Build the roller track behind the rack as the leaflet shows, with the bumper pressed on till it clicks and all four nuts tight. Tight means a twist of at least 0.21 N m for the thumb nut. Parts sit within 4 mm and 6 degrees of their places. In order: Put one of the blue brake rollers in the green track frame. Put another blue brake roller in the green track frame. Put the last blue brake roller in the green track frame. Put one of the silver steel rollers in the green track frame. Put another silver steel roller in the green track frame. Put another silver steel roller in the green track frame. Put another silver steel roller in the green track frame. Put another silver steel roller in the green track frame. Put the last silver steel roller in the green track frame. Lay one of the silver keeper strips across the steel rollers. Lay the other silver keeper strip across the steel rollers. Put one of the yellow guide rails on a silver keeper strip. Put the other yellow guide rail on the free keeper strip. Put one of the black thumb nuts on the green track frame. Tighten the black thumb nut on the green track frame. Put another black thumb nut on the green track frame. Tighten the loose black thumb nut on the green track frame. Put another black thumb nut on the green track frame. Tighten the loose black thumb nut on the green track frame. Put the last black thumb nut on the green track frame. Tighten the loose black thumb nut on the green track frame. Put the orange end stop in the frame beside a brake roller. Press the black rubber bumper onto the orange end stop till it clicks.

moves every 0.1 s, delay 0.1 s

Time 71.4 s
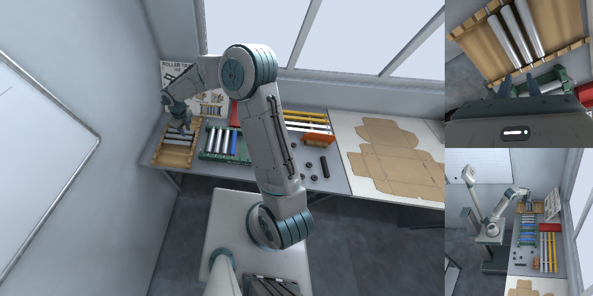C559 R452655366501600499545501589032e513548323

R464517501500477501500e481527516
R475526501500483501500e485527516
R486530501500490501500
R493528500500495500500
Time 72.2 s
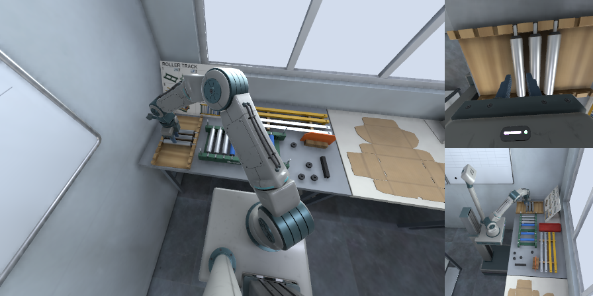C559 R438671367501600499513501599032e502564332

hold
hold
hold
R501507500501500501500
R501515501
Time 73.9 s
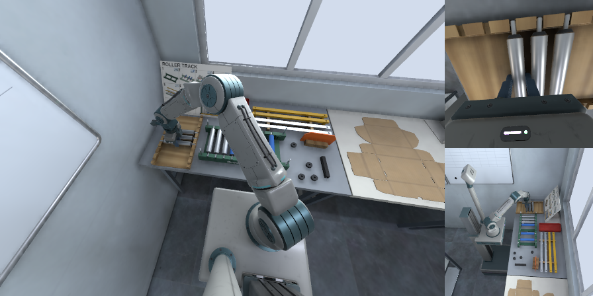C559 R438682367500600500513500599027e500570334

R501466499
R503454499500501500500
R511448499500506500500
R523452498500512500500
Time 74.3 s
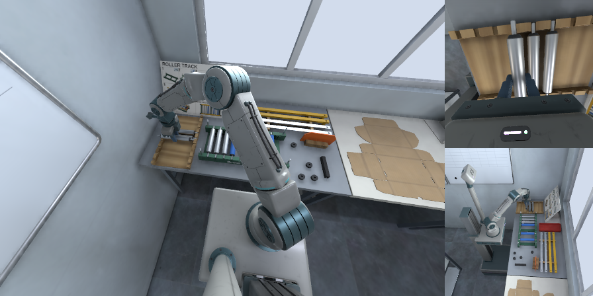C559 R438669367500600500514500599027e503563331

R541468498500520500500
R555485497499527500500
R561496497499531500500
R561499496499531500500
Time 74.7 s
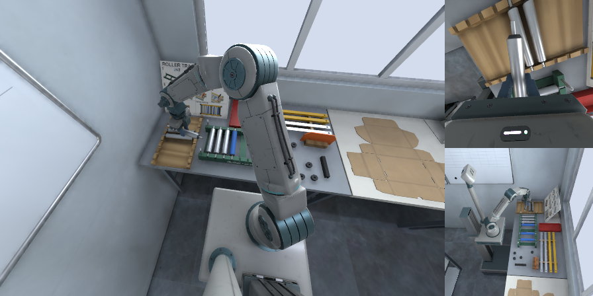C559 R457655366500600500545500589027e514548324

R561500496500531499500
R562499496500531499500
R562499496499531500500
R562499496499531500500
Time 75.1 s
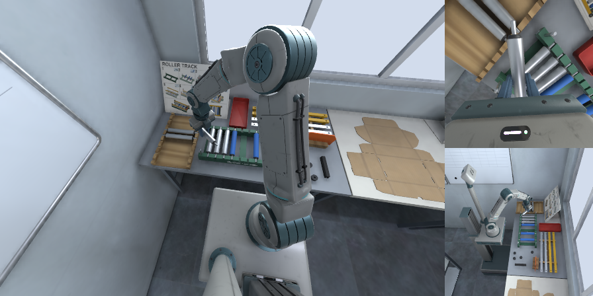C559 R482655364500600500580500560027e525538316

R562500496499531499500
R561500496500531499500
R560501496500530500500
R557505496500528500500
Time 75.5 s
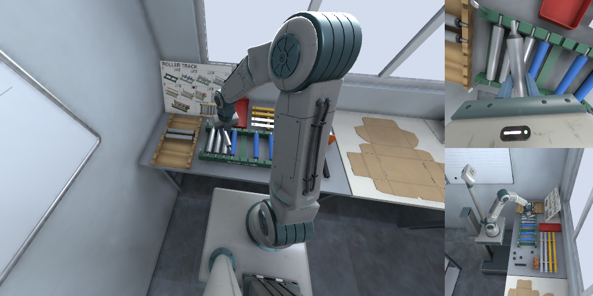C559 R508656362500600500598500519027e533533309

R546514497500523500500
R534524498500517499500
R520529499499510499500
R511529500500506500500
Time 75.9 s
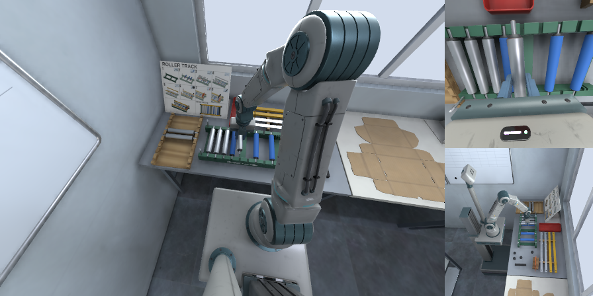C559 R525663360500600499599500488027e539532309

R504523499
R501515499
R500507500
R500502500
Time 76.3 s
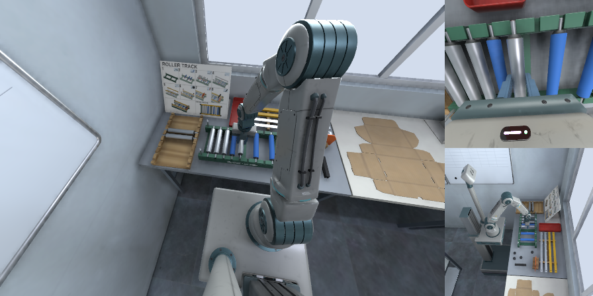C559 R527672360500600499599500485027e539537316

hold
hold
hold
R499505500
R499511500
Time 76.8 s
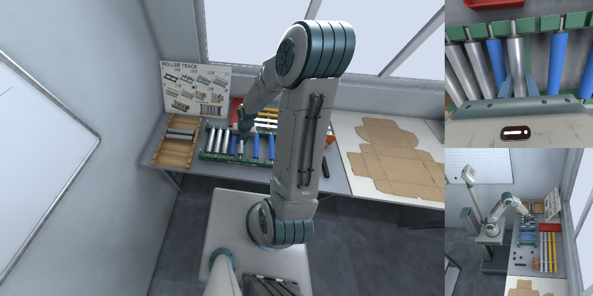C559 R527672360500600499599500485027e538537317

R500513500
R500510500
hold
R500501500
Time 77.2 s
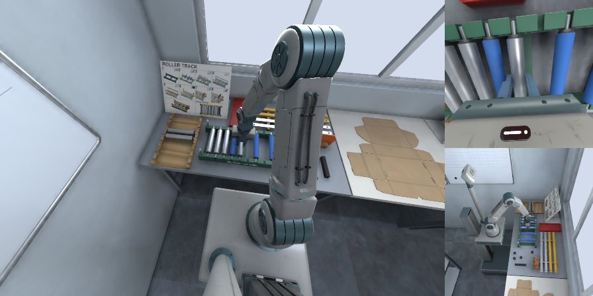C559 R527676360500600499599500485027e537540320

hold
hold
R500500500500500500514
R500500500500500500505
hold
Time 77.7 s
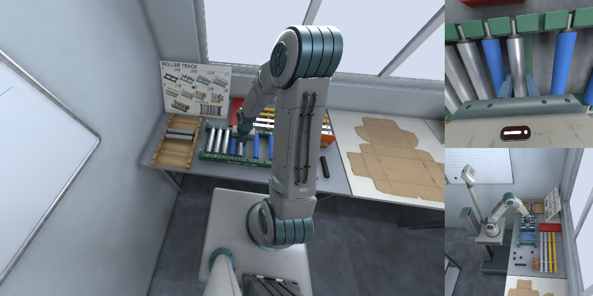C559 R527677360500600500599500486027e537540320

hold
R500495500
R501486499e506492490
R500471499
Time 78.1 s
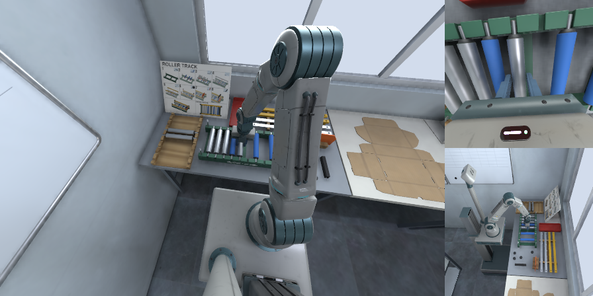C559 R527676360500600500599500486032e537540320

R499456500
R487453502500493500500
R466464506499482500500
R447479509499473500500
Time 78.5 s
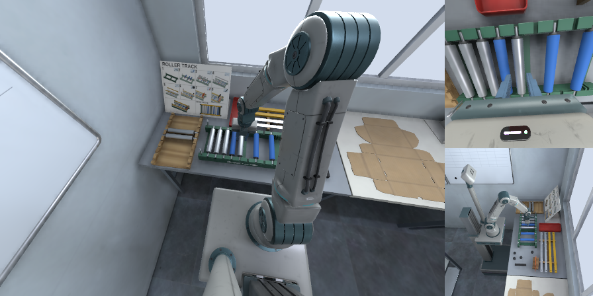C559 R526663361500600500599500486032e540532309

R437492512500469500500
R435498511500467500500
R435500511500466500500
R435501512500466500500
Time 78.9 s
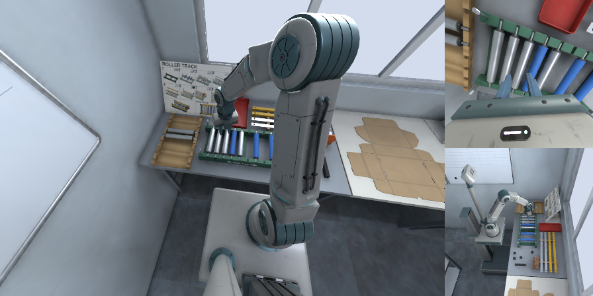C559 R501655365500600499595500531032e533534312

R435500512500467500500
R435500512500467500500
R435500511500467501500
R436501511501467501500
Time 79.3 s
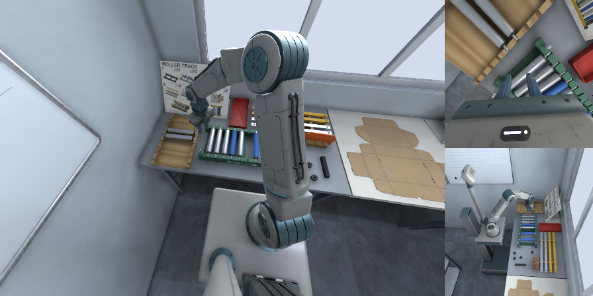C559 R477655370501600499574500568032e523543321

R437502511501467501500
R444507510501471500500
R456516508500477500500
R470525505500485501500
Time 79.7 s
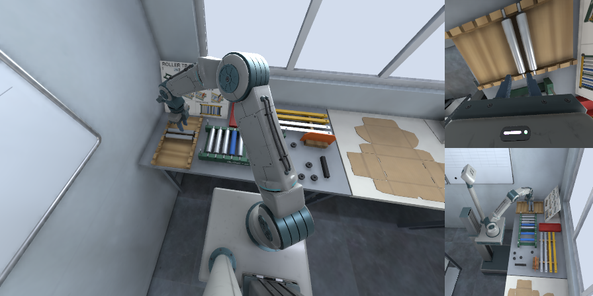C559 R448657376501600499530500596032e511556330

R483531504501491501500
R492529503501495501500
R497521500
R500512500
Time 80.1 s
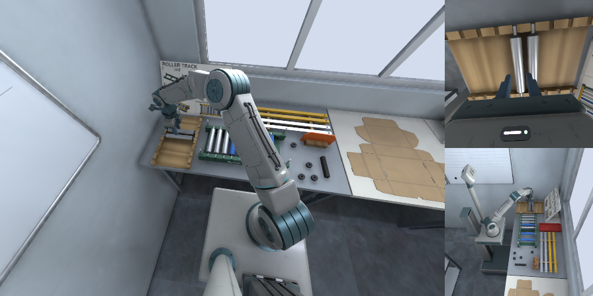C559 R439668377500600500513500599032e503567334

R501505500
hold
hold
hold
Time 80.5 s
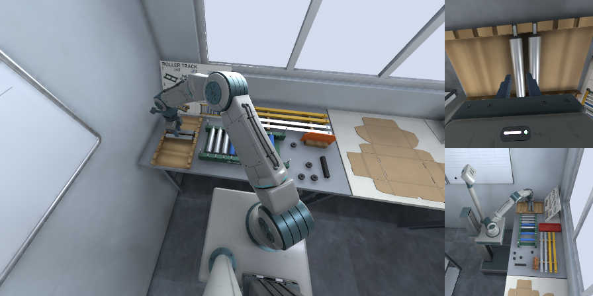C559 R439671377500600500513500599032e503569335

R500507500500500499500
R500515500
R500520500
R500519500500501500500
R501517500
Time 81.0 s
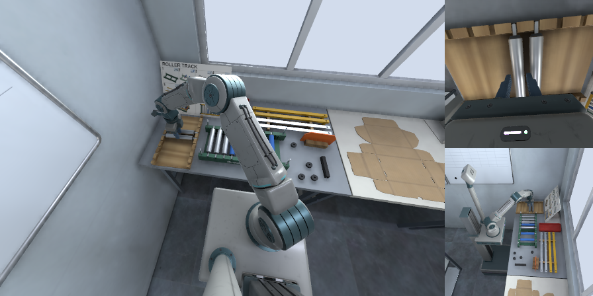C559 R439676377501600500513500599032e501572336

R500513500e500509505
R500507500
R500502500500500500468
hold
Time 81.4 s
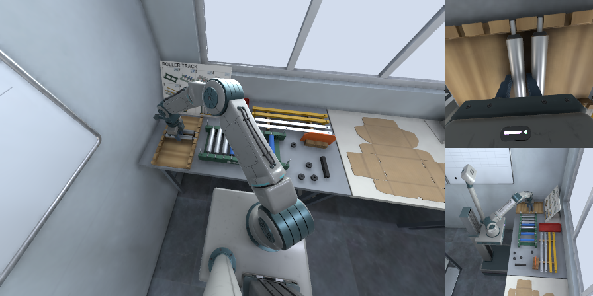C559 R439682377501600499514500599032e501575338

hold
hold
R500498500
R500490500
R500478500
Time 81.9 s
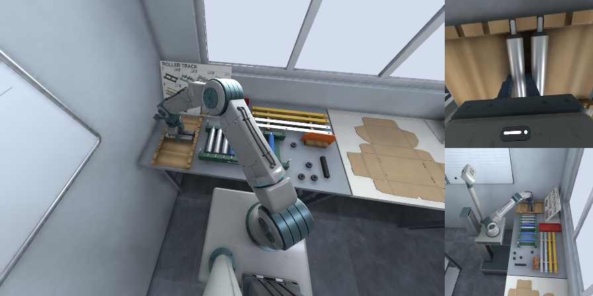C559 R439682377501600499514500599027e501575337

R501462500
R503451499500501500500
R515448497500507500500
R531454494500514500500
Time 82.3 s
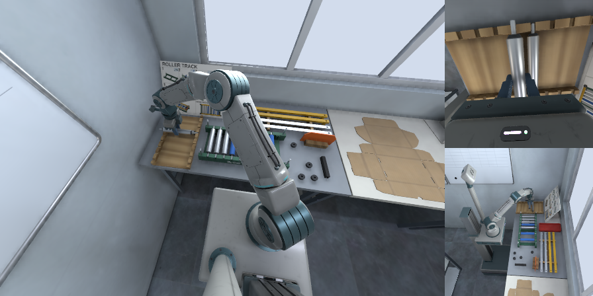C559 R439668377501600500515500599027e504568334

R549471491500521500500
R561488489499527500500
R566498489499530500500
R565499489500530499500
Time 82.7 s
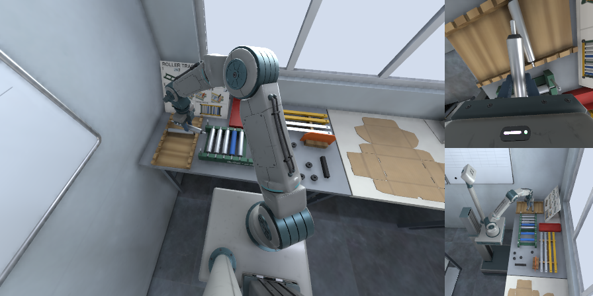C559 R461656373500600500547500588027e516551327

R565499488500530499500
R565499488499530500500
R566499489499530500500
R566499489500530500500
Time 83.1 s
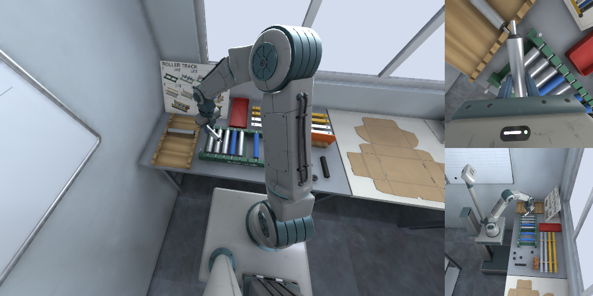C559 R488656368500600499580500560027e528539318

R565499488500530499500
R565499488500529499500
R565500489500529500500
R563503490500528500500
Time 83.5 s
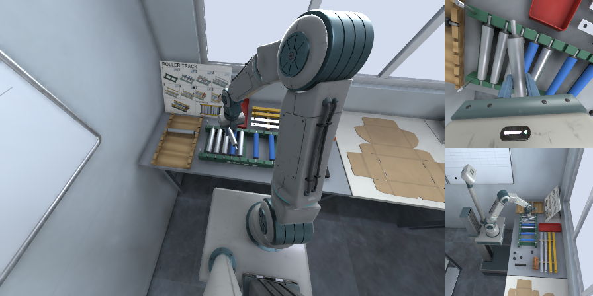C559 R515655363501600499598499521027e537532309

R553512491500524500500
R540522493499519499500
R525530495499512499500
R513531498500506500500
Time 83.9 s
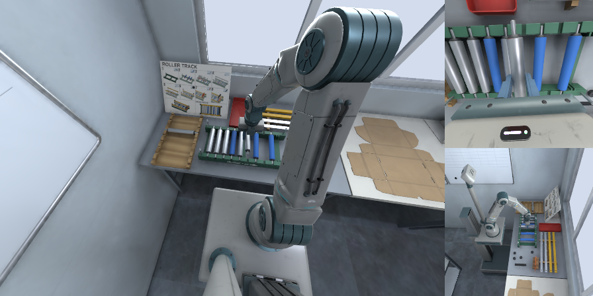C559 R535662359501600499599499489027e543531308

R505525499
R502516500
R500508500
hold
